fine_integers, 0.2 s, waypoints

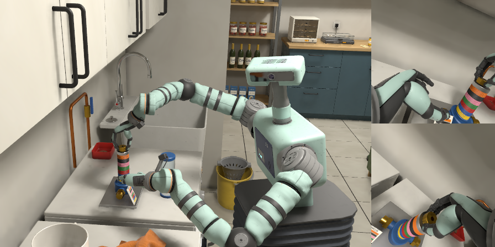R 635 -122 199, -1 1 -100, 93 -37 -1, 21, tips 13 21 104, 21 53 106, 6 56 106. L 614 21 148, 14 -90 -40, -99 -15 0, 41, tips 13 -3 104, 12 -76 105, 5 -37 62. Base. Camera 642 1286 832, -16 -92 -36, -99 16 2
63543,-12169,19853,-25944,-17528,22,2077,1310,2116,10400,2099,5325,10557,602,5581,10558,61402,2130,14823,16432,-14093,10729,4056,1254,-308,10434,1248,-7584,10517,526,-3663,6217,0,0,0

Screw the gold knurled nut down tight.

63430,-12323,19796,-29408,-10944,50,605,1393,3501,10030,1915,4447,10306,520,4536,10159,61368,2114,14851,16441,-14108,10724,4021,1249,-319,10436,1257,-7549,10487,528,-3610,6203,-18,-4,2
